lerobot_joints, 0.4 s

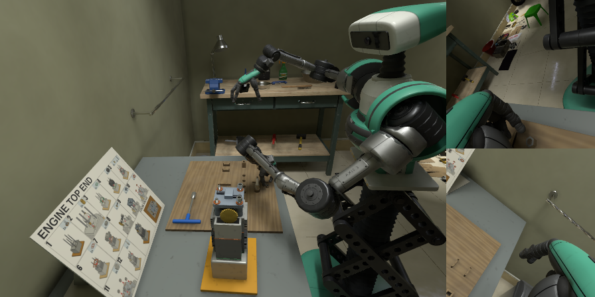R joints 92 68 -67 113 76 -78 35, 508 -245 321, 0 1 -100, 98 17 1, 96, tips 15 -13 123, 23 104 125, 6 106 125, -10 40 66, -22 39 59. L joints 48 18 -55 86 80 -91 -75, 391 -22 39, -1 0 -100, 62 78 0, 13, tips 15 -27 124, 15 -66 125, 6 -44 74, -10 -41 66, -21 -39 60. Torso joints 279. Base. Camera 355 891 646, 21 -87 -44, -98 -21 -4
{"right_j1.pos": 92.2, "right_j2.pos": 68.0, "right_j3.pos": -67.0, "right_j4.pos": 112.9, "right_j5.pos": 76.4, "right_j6.pos": -77.9, "right_j7.pos": 34.8, "right_grip.pos": 100, "right_thumb_x.pos": 15.0, "right_thumb_y.pos": -12.6, "right_thumb_z.pos": 122.9, "right_index_x.pos": 23.4, "right_index_y.pos": 104.4, "right_index_z.pos": 124.7, "right_middle_x.pos": 5.9, "right_middle_y.pos": 106.2, "right_middle_z.pos": 125.1, "right_ring_x.pos": -9.6, "right_ring_y.pos": 40.1, "right_ring_z.pos": 66.0, "right_little_x.pos": -21.6, "right_little_y.pos": 39.4, "right_little_z.pos": 59.3, "left_j1.pos": 48.2, "left_j2.pos": 17.8, "left_j3.pos": -55.0, "left_j4.pos": 86.1, "left_j5.pos": 80.5, "left_j6.pos": -90.8, "left_j7.pos": -75.0, "left_grip.pos": 13, "left_thumb_x.pos": 14.8, "left_thumb_y.pos": -27.3, "left_thumb_z.pos": 124.4, "left_index_x.pos": 15.4, "left_index_y.pos": -66.1, "left_index_z.pos": 125.3, "left_middle_x.pos": 6.4, "left_middle_y.pos": -43.7, "left_middle_z.pos": 74.4, "left_ring_x.pos": -9.6, "left_ring_y.pos": -40.5, "left_ring_z.pos": 65.6, "left_little_x.pos": -21.2, "left_little_y.pos": -39.4, "left_little_z.pos": 59.8, "t1.pos": 278.9, "forward.pos": 0.0, "left.pos": 0.0, "turn_left.pos": 0.0}

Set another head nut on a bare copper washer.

{"right_j1.pos": 92.2, "right_j2.pos": 68.0, "right_j3.pos": -67.0, "right_j4.pos": 112.9, "right_j5.pos": 76.4, "right_j6.pos": -77.9, "right_j7.pos": 34.8, "right_grip.pos": 100, "right_thumb_x.pos": 15.1, "right_thumb_y.pos": -12.2, "right_thumb_z.pos": 123.1, "right_index_x.pos": 23.5, "right_index_y.pos": 105.8, "right_index_z.pos": 124.6, "right_middle_x.pos": 5.9, "right_middle_y.pos": 106.2, "right_middle_z.pos": 125.1, "right_ring_x.pos": -9.6, "right_ring_y.pos": 40.2, "right_ring_z.pos": 66.0, "right_little_x.pos": -20.8, "right_little_y.pos": 39.2, "right_little_z.pos": 58.6, "left_j1.pos": 47.5, "left_j2.pos": 17.6, "left_j3.pos": -55.5, "left_j4.pos": 84.8, "left_j5.pos": 79.8, "left_j6.pos": -89.7, "left_j7.pos": -76.4, "left_grip.pos": 13, "left_thumb_x.pos": 14.7, "left_thumb_y.pos": -27.2, "left_thumb_z.pos": 124.4, "left_index_x.pos": 14.8, "left_index_y.pos": -66.0, "left_index_z.pos": 125.1, "left_middle_x.pos": 6.3, "left_middle_y.pos": -43.7, "left_middle_z.pos": 73.9, "left_ring_x.pos": -9.6, "left_ring_y.pos": -40.5, "left_ring_z.pos": 65.7, "left_little_x.pos": -21.0, "left_little_y.pos": -39.4, "left_little_z.pos": 59.9, "t1.pos": 278.9, "forward.pos": -0.1, "left.pos": 0.0, "turn_left.pos": 0.0}
